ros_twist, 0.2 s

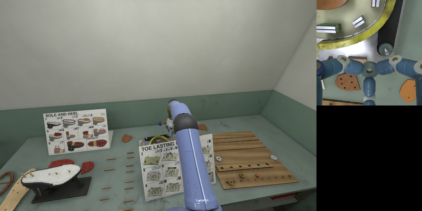R 666 -67 116, 0 0 -100, 91 -41 0, 19, tips 0 -18 132, 15 9 132, -15 9 132. Base. Camera 28 136 807, 82 -14 -56, -16 -99 0

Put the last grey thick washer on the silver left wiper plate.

twist: {linear: {x: 0.028, y: 0.227, z: 0.003}, angular: {x: 0.04, y: 0.04, z: 0.38}}
gripper: {position: 0.005}
thumb: {thumb_x: 0.000, thumb_y: -0.003, thumb_z: 0.005}
index: {index_x: 0.000, index_y: 0.000, index_z: 0.000}
middle: {middle_x: 0.005, middle_y: 0.001, middle_z: -0.002}
cmd_vel: {linear: {x: 0.000, y: 0.000}, angular: {z: 0.00}}
